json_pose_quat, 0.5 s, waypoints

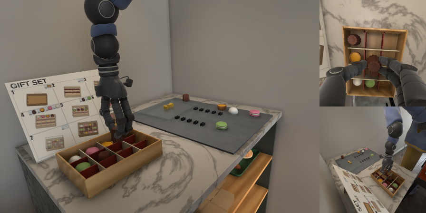R 338 -725 965, 1 0 -100, -55 83 0, 28, tips 0 -25 176, 15 25 178, -15 25 178. Base. Camera 308 -107 1225, -18 -94 -30, -98 21 -6
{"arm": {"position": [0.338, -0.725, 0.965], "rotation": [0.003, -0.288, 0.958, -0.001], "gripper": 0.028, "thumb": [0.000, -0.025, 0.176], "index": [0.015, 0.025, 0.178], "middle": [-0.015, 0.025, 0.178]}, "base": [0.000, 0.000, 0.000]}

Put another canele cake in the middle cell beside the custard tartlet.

{"arm": {"position": [0.337, -0.724, 0.940], "gripper": 0.013, "thumb": [0.000, -0.008, 0.170], "index": [0.015, 0.011, 0.174], "middle": [-0.015, 0.010, 0.173]}}
